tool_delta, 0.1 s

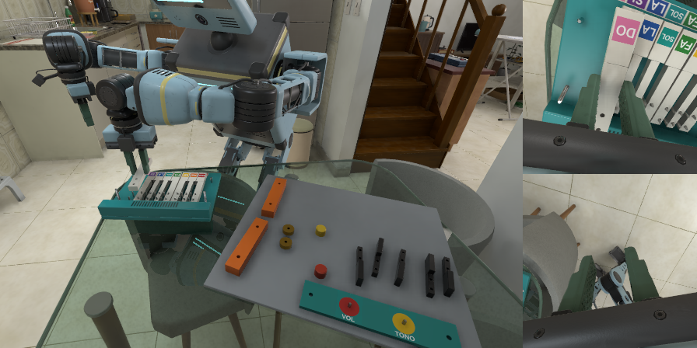R -547 343 816, 0 100 1, -61 0 79, 32. L -318 395 612, 0 100 0, 100 0 8, 22. Base. Camera 479, 1 55 83, 100 -2 0

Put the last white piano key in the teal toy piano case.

R500500500 L504482515501500507494 B500500500
